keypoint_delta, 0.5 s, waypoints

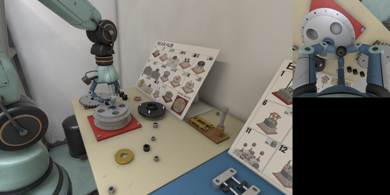R -144 273 538, -1 100 0, -54 0 84, 31, tips 0 -24 133, 20 11 132, -21 11 133. Base. Camera 345, 0 42 91, 100 -1 0

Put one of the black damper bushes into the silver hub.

R500487501500499500501499500t500500500i500500500m500500500
